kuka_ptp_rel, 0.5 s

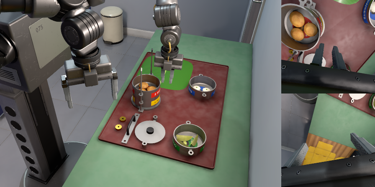R joints 147 30 -125 117 -66 41 -139, 440 -239 361, 0 0 -100, 76 65 0, 110. L joints 113 23 -121 105 -63 15 92, 517 192 151, -1 -1 -100, 98 21 -1, 22. Torso joints 739. Base. Camera 789 -718 867, -30 70 -64, 92 40 1

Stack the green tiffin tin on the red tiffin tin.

R: PTP_REL {A1 -0.01, A2 -0.07, A3 0.06, A4 0.04, A5 0.02, A6 0.00, A7 0.13}
L: PTP_REL {A1 -6.16, A2 -17.41, A3 1.13, A4 -25.09, A5 -1.53, A6 6.19, A7 -1.24}
